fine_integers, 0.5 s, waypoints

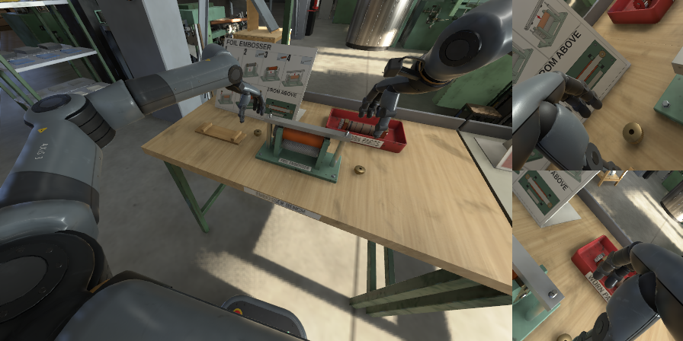R 588 -159 183, 0 -1 -100, 99 15 0, 74, tips 17 1 124, 28 92 125, 6 92 124, -17 92 121. L 700 203 87, 0 0 -100, -85 53 0, 74, tips 16 -1 123, 28 -92 125, 6 -92 124, -17 -92 121. Base. Camera 127 22 423, 65 19 -73, 27 -96 0
58787,-15904,18349,20456,23749,-26,7435,1694,111,12362,2770,9206,12484,560,9187,12416,-1663,9203,12138,69950,20325,8710,15244,-27421,5,7416,1624,-121,12336,2769,-9186,12454,560,-9187,12439,-1663,-9208,12127,0,0,0

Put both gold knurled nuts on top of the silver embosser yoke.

58650,-19567,9730,19303,24744,-125,7413,1707,121,12365,2736,9203,12440,560,9192,12411,-1620,9227,12136,69530,17446,5507,15247,-27427,34,7429,1638,-123,12338,2786,-9205,12452,560,-9208,12440,-1678,-9263,12120,-3,-1,-3
